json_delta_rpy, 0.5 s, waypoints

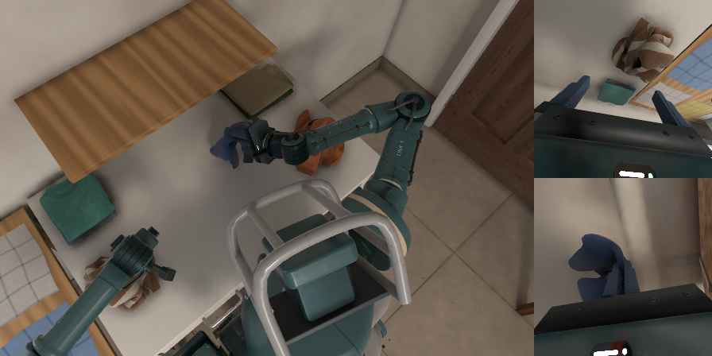R 474 -197 982, 84 19 -50, 52 -7 85, 7. L 394 197 988, 41 6 -91, -14 99 0, 110. Base. Camera 7 129 1891, 31 -30 -90, -68 -73 1

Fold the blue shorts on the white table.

{"right": {"position": {"x": -0.1, "y": 0.0, "z": 0.4}, "rotation": {"roll": 0.0, "pitch": -0.2, "yaw": 0.0}, "grip": 0.05}, "left": {"position": {"x": 0.2, "y": -0.1, "z": 0.0}}, "base": {"forward": -0.2, "left": 0.0, "turn_left": 0.0}}
